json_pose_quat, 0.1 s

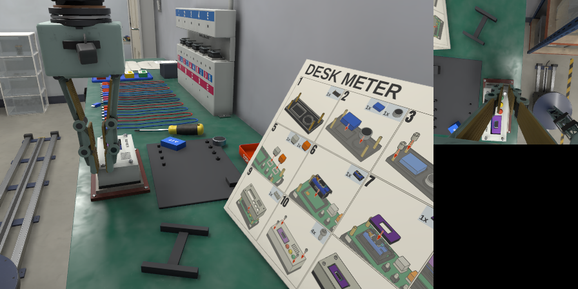R 748 175 79, 0 0 -100, -70 -71 0, 15. Base. Camera 1214 -178 346, -48 79 -40, 85 52 1
{"arm": {"position": [0.748, 0.175, 0.079], "rotation": [0.000, -0.925, 0.379, 0.001], "gripper": 0.015}, "base": [0.000, 0.000, 0.000]}

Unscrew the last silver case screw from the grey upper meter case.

{"arm": {"position": [0.744, 0.172, 0.079], "rotation": [0.000, -0.843, 0.539, 0.001]}}
